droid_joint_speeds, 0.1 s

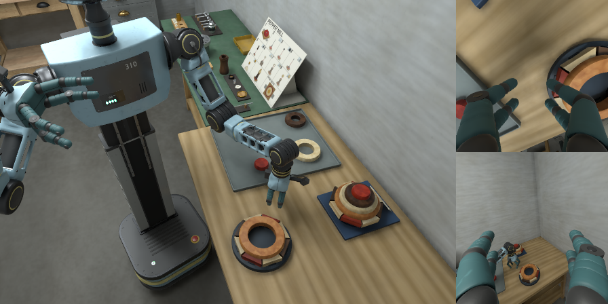R joints 36 36 17 143 -96 78 -72, 398 -153 607, 65 76 -7, 75 -65 -11, 112, tips 19 -66 131, 19 66 131, -19 66 131, -19 -66 131. L joints 23 10 3 83 9 -106 125, 500 313 87, 0 -1 -100, 64 -77 0, 43, tips 18 30 131, 19 -30 131, -19 -30 131, -19 30 131. Torso joints 821. Base. Camera 957 -162 984, -59 36 -72, 54 84 -2

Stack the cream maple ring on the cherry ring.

[0.00, 0.00, -0.01, 0.00, 0.00, 0.00, 0.00, 0.00, 0.000, 0.000, 0.000, 0.000, 0.000, 0.000, 0.000, 0.000, 0.000, 0.000, 0.000, 0.000, -0.37, 0.33, 0.47, 0.24, 0.24, -0.03, -0.41, 0.61, 0.000, 0.000, 0.000, 0.000, 0.000, 0.000, 0.000, 0.000, 0.000, 0.000, 0.000, 0.000, 0.000, 0.000, 0.000, 0.00]
